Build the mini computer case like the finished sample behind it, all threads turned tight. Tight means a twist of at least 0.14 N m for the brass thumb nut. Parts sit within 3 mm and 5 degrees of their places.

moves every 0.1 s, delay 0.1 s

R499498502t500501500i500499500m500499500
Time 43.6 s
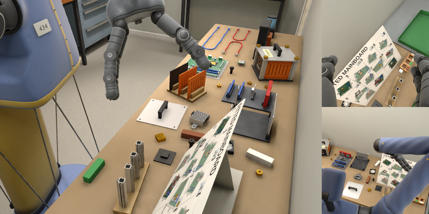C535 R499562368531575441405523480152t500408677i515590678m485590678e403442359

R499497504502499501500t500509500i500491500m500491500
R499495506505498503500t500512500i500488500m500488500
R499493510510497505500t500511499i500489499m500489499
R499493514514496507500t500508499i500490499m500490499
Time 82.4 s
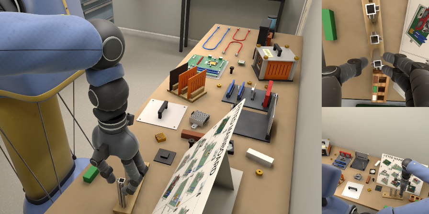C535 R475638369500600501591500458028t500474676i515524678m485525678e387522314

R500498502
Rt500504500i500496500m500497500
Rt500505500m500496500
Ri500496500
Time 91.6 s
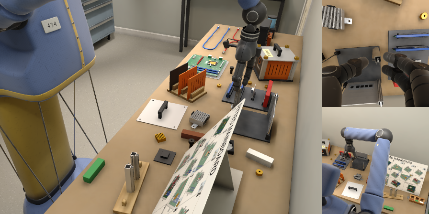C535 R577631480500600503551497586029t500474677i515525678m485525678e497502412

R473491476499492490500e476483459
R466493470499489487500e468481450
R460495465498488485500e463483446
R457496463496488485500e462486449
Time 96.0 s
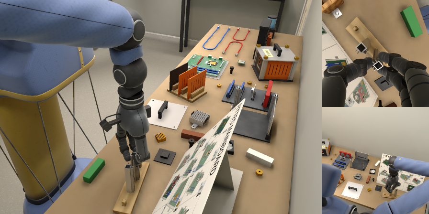C535 R483638391499600499449501586006t500486676i515514678m485513678e413508324

Rt500508497
R499494502
R499488502
R499479501
R501475502
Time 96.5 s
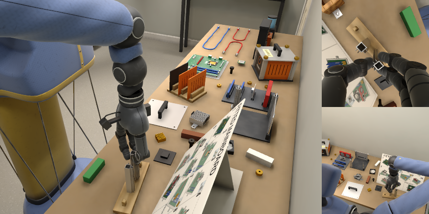C535 R483636391499600499449501586005t500486676i515514678m485513678e412507324

R505480506500497501500
R512487510500494501500
R521490516500490500500e521489512
R527489521500487500500
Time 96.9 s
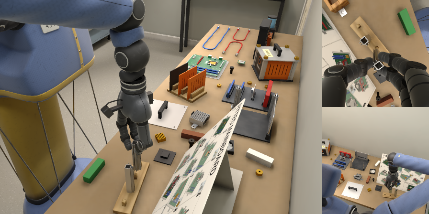C535 R486628393499600499445501584005t500486676i515514678m485513678e412503326

R534486527500483500500
R539485530501480500500e538488523
R543483532501479500500e540485527
R543483532500479500500t500509496i500494497e539487528
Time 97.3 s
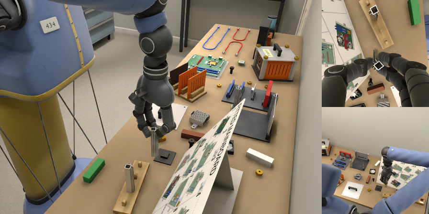C535 R500624403499600499427500568005t500486676i515514678m485513678e428496335

R543484533500479499500t500510496i500493497m500491497e538489529
R542485533501479499500i500492497e536490530
R542485532501479499500t500511495e534490531
R542486532501479499500m500491496e534492532
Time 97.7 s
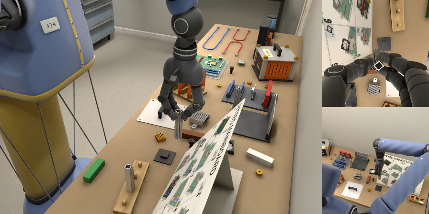C535 R518617416499600499409499542005t500486676i515514677m485513678e444489349

R543487532501479500500e534493534
R543487532500479500500
R542488533500479499500
R542488533501479499500
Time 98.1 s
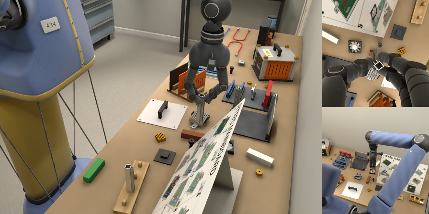C535 R536612429498600499401498512005t500487676i515514677m485513678e459485365

R543490532501479499500e529497539
R542491532501479499500e528496541
R536491528500482499500
R530492524500485499500
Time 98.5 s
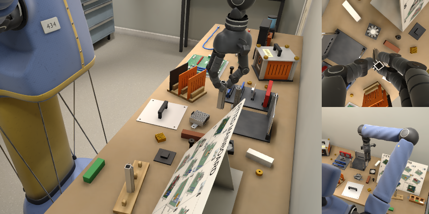C535 R555609443498600500402498481005t500487676i515514677m485513678e472483382

R522494518500489499500
R515496513501492499500
R507500507
R502505502500499499500
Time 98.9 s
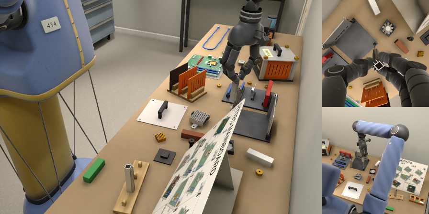C535 R565606451498600500407498464005t500487676i515514677m485513678e478482393

R499505501
R499502501
hold
hold
